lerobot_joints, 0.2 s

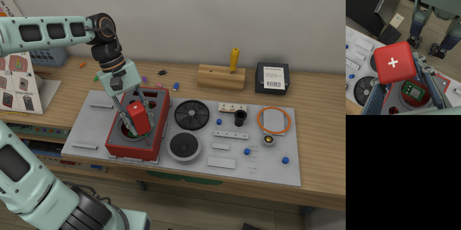R joints -67 28 -75 117 7 73 126, 328 -44 241, -34 -29 -89, -64 77 0, 41. Torso joints 397. Base. Camera -47 -259 862, 55 17 -82, 17 -98 -9
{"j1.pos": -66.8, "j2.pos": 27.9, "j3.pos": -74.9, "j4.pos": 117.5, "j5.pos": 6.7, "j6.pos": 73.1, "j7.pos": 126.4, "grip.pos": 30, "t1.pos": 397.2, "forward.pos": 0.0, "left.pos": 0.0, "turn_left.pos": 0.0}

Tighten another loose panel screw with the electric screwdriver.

{"j1.pos": -68.2, "j2.pos": 27.1, "j3.pos": -75.5, "j4.pos": 117.7, "j5.pos": 5.8, "j6.pos": 73.0, "j7.pos": 126.1, "grip.pos": 23, "t1.pos": 397.0, "forward.pos": 0.1, "left.pos": 0.1, "turn_left.pos": 0.0}
